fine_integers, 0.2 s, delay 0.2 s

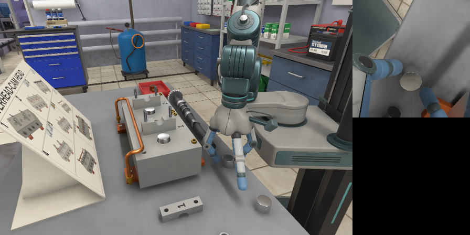R 289 243 31, 0 0 -100, 99 12 0, 42, tips 0 -30 158, 124 0 138, 0 31 158, -124 0 138. Base. Camera 386 738 413, 8 -88 -47, -100 -8 -3
28948,24306,3088,20865,23485,48,4193,0,-3015,15779,12419,0,13798,0,3078,15768,-12389,0,13827,0,0,0

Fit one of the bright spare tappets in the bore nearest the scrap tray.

28955,24286,3101,20873,23486,51,1383,0,-1984,15787,12439,0,13831,0,2102,15775,-12356,0,13799,8,2,0
